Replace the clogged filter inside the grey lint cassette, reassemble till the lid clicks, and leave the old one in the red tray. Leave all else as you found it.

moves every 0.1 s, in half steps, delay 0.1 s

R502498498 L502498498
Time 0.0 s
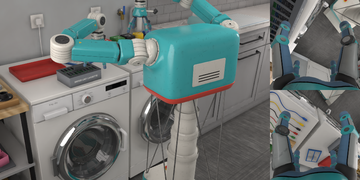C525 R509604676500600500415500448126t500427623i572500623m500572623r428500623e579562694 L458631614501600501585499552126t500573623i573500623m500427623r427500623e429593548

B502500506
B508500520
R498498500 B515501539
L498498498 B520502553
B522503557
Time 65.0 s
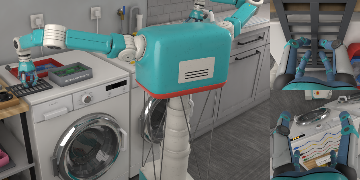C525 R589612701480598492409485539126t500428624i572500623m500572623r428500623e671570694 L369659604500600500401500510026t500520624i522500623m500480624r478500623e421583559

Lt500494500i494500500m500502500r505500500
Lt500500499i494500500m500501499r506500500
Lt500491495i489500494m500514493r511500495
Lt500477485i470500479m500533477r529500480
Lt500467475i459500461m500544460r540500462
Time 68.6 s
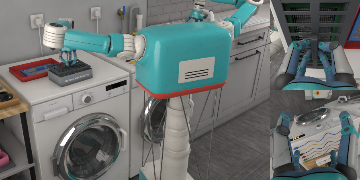C525 R589612701480598492409485539126t500428624i572500623m500572623r428500623e671570694 L414644639499600500400499505015t500514622i515500623m500485623r485500623e419584566

L516504498
L512500498
L506502499501500496500
L502504500501500494500
L500504498499500494500
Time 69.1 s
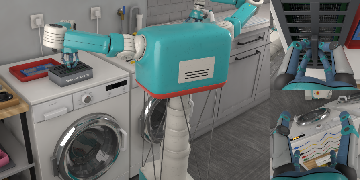C525 R589612701480598492409485539126t500428624i572500623m500572623r428500623e671570694 L417646639500600501400500505015t500514622i515500623m500485623r485500623e419584566

L500504498497500494500
L500506500497500494500
hold
hold
hold
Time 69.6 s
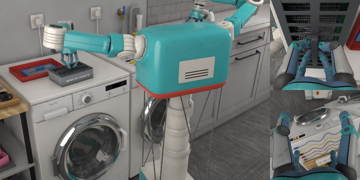C525 R589612701480598492409485539126t500428624i572500623m500572623r428500623e671570694 L417647639505600499400505505015t500514622i515500623m500485623r485500623e418586567

L500508500t500469476i458499456r542499455
L500512500i458499455r542499454
L500518500
L500524500
L500526498t500468473i458500457m500544454r542500457
L500528498
hold
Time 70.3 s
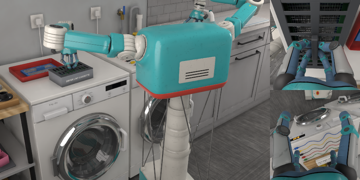C525 R590612701480598492409485539126t500428624i572500623m500572623r428500623e671570694 L417647639504600500400504505015t500514622i515500622m500485623r485500622e418586567

hold
L500514498
L500502498
L500492498
L502486498
L502484500
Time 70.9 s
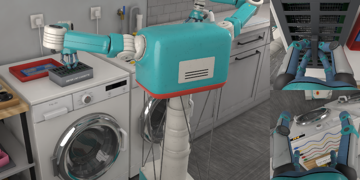C525 R589612701481598492409485539126t500428624i572500623m500572623r428500623e671571694 L416647639505600499400505505015t500514622i515500623m500485623r485500623e418586567

hold
L500492500
hold
hold
L504492497
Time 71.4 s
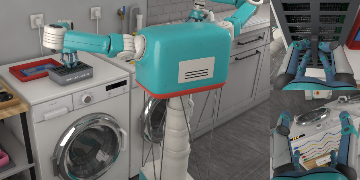C525 R589612701480598492409485539126t500428624i572500623m500572623r428500623e671570694 L416646639505600499400505505015t500514622i515500623m500485623r485500623e418585567

L510490497
L520488495
L535488493
L547488490
L545494490
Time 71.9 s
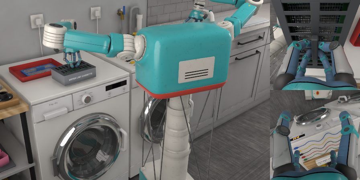C525 R589612701481598492409485539126t500428624i572500623m500572623r428500623e671570694 L422645638505600499400505505015t500514622i515500623m500485623r485500623e419584566

L533504493
L520510495
L508510497
L502504498
hold
